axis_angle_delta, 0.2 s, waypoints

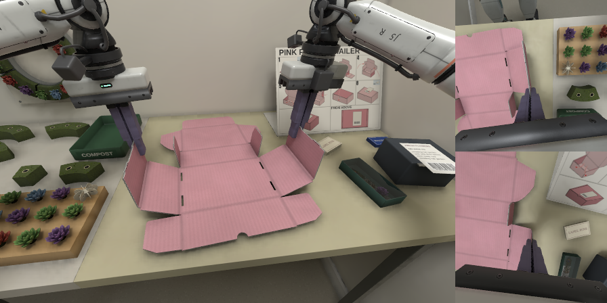R 542 -261 105, 0 4 -100, 4 -100 -4, 2. L 534 124 105, 0 -5 -100, -5 100 -5, 2. Base. Head -10 37. Camera 156 -15 362, 79 -14 -60, -17 -98 0

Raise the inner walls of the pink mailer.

right position: -0.1 2.3 2.5; rotation: -0.54 -0.39 0.74 0.2; gripper: 0.0
left position: 0.1 -2.3 2.6; rotation: 0.97 -0.11 0.22 0.3; gripper: 0.0
base: 0.0 0.0 0.0
head: 0.1 0.0
